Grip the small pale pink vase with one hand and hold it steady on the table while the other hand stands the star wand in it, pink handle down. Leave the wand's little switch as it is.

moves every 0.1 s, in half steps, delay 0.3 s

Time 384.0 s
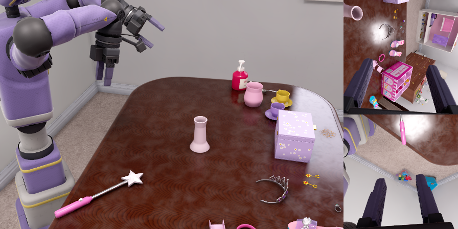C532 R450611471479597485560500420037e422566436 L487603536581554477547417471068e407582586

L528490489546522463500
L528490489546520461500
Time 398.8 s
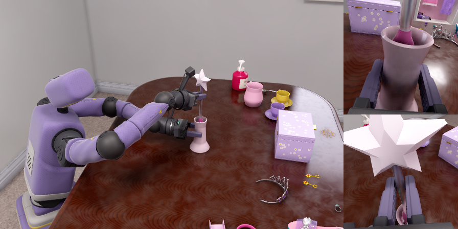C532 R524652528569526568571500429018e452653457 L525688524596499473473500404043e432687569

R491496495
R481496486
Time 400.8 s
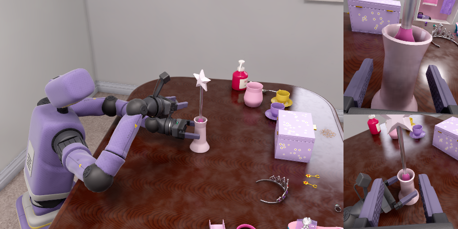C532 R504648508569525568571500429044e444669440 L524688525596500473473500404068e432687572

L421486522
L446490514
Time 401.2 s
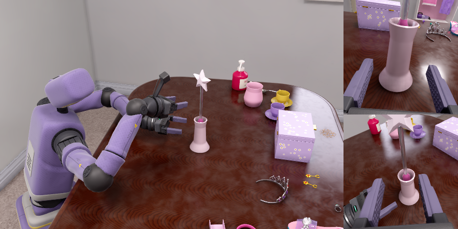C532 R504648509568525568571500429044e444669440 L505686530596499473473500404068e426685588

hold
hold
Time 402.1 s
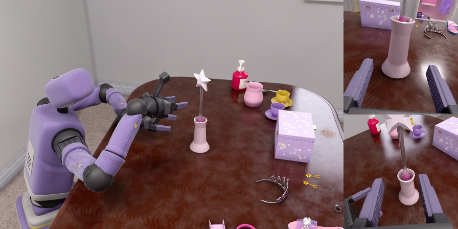C532 R504648508569525568571500429044e444669440 L498684532596500473473500404068e423684593

hold
hold
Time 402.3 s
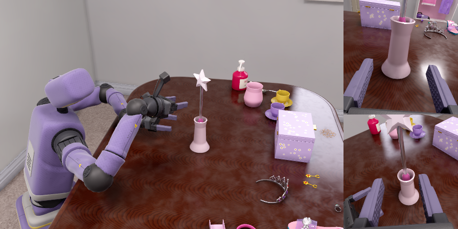C532 R504648508569525568571500429044e444669440 L498684532596500473473500404068e423684593

hold
hold
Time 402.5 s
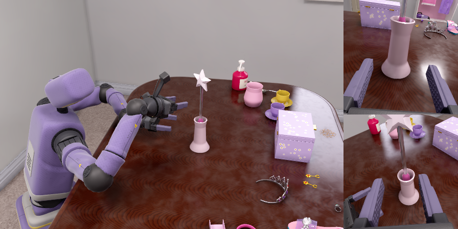C532 R504648508569525568571500429044e444669440 L498684532596500473473500404068e423684593

hold
hold
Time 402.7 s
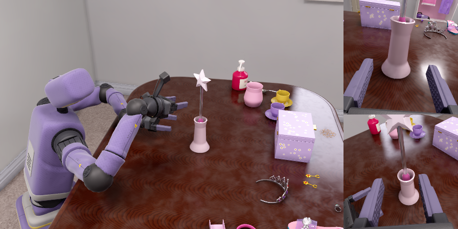C532 R504648508569525568571500429044e444669440 L498684532596500473473500404068e423684593

hold
hold
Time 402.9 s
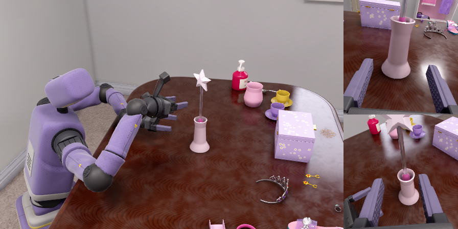C532 R504648508569525568571500429044e444669440 L498684532596500473473500404068e423684593

done
